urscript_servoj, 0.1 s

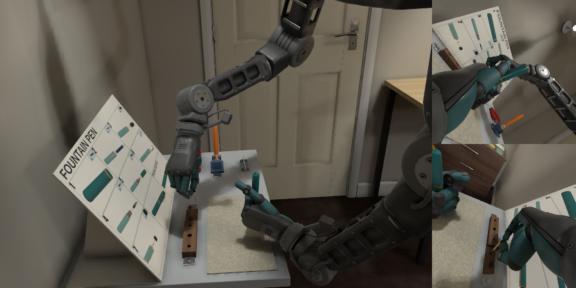R joints 3 28 -40 98 45 -52 -40, 375 -69 79, 1 -1 -100, 34 94 -1, 0, tips 17 35 106, 19 55 108, 7 45 64, -10 42 57. L joints -10 3 -44 43 -2 74 92, 229 -63 100, 10 -95 31, -98 -14 -11, 0, tips 65 -96 79, 23 -46 57, 5 -44 52, -12 -42 47. Torso joints 575. Base. Camera 309 643 559, 0 -90 -44, -100 3 -6
servoj([0.0530, 0.4811, -0.7023, 1.7066, 0.7934, -0.9007, -0.6987]) # right
rq_move(255) # right
set_thumb([0.017, 0.035, 0.106]) # right
set_index([0.019, 0.055, 0.108]) # right
set_middle([0.007, 0.045, 0.064]) # right
set_ring([-0.010, 0.042, 0.057]) # right
servoj([-0.1781, 0.0464, -0.7716, 0.7586, -0.0419, 1.2869, 1.6011]) # left
rq_move(255) # left
set_thumb([0.065, -0.096, 0.079]) # left
set_index([0.023, -0.046, 0.057]) # left
set_middle([0.005, -0.044, 0.052]) # left
set_ring([-0.012, -0.042, 0.047]) # left
set_torso([0.575])
set_base([0.000, 0.000, 0.0000])

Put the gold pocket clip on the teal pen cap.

servoj([0.0541, 0.5153, -0.6945, 1.8404, 0.8045, -1.0066, -0.6791]) # right
set_thumb([0.018, 0.038, 0.104]) # right
set_index([0.019, 0.051, 0.106]) # right
set_middle([0.007, 0.044, 0.065]) # right
set_ring([-0.010, 0.041, 0.058]) # right
set_thumb([0.065, -0.095, 0.080]) # left
set_index([0.023, -0.049, 0.055]) # left
set_middle([0.005, -0.049, 0.052]) # left
set_ring([-0.013, -0.045, 0.046]) # left
